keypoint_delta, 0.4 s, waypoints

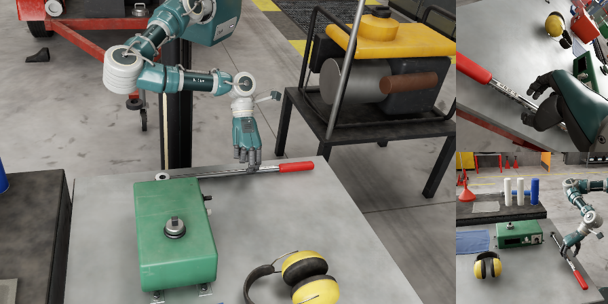R 109 726 950, 0 100 0, 23 0 -97, 34, tips 15 22 124, 24 71 125, 6 71 125, -10 40 66, -22 39 60. Camera 1660, 4 59 81, 100 -7 0

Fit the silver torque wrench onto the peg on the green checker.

R499521501499500503501500495t500499500i500500500m500500500r500500500l500500500
